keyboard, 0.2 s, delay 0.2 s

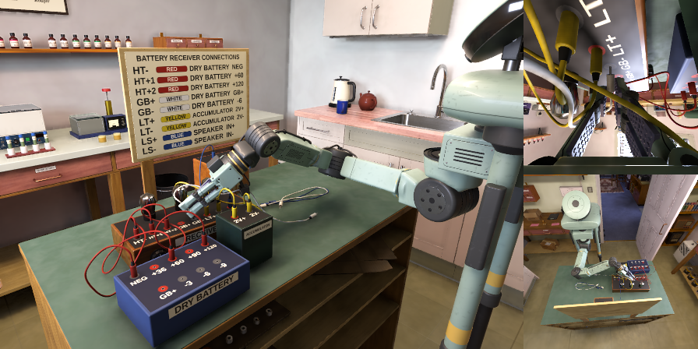R -178 370 776, -74 63 -24, 30 0 -95, 11. Base. Camera 482, 0 35 94, 100 -1 0

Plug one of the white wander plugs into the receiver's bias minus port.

> d2 r1 w1 i2 l6 x3
